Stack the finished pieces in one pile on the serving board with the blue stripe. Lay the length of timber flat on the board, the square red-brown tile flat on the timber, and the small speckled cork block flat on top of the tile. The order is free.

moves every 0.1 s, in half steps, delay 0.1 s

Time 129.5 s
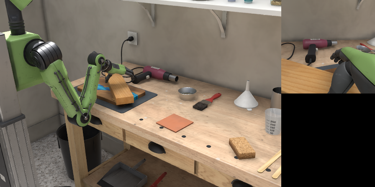C524 R465664664499587549597489522096t516478617i521616618m504617619r487617615e419686599

R569456501523514480500
R583462495517512474500t500503502i500496503m500496503r500497502
R593472483504512474500t500511506i500488506m500488506r500489506
R597484472493512477500i500489506m500488506r500489506
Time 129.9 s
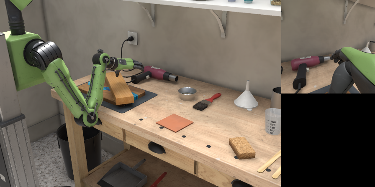C524 R484654663521578559595469508096t515481620i521612621m504612622r487613618e432682589

R594498460483514486500t500508504i500495503m500495503r500496503
R589510450478520495500t500504502i500497502m500497501r500497501
R581518442479526506500t500510503i500495502
R572522437482530511500t500501500i500498500
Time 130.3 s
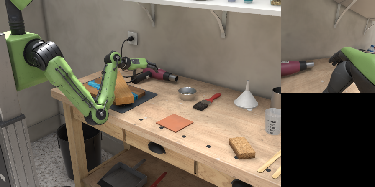C524 R504656653531584544594466500096t515491624i521604625m504605625r487606621e445674580

R565526434485532514500
R559528433489532513500i500502500
R556530429492534512500
R553528424492534512500
